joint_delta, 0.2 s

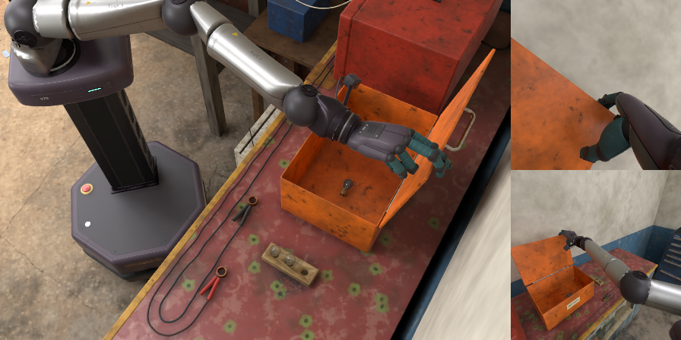R joints -74 85 -84 44 -24 -15 105, 605 694 352, 52 53 -67, 46 48 74, 75, tips 15 5 125, 24 98 125, 6 91 125, -10 40 64, -21 40 58. Torso joints 765. Camera 1017 353 1137, -52 6 -85, 20 98 -5

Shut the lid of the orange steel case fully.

R426495473639539434473492t500504500i500493502m500498500r500500497l501501498
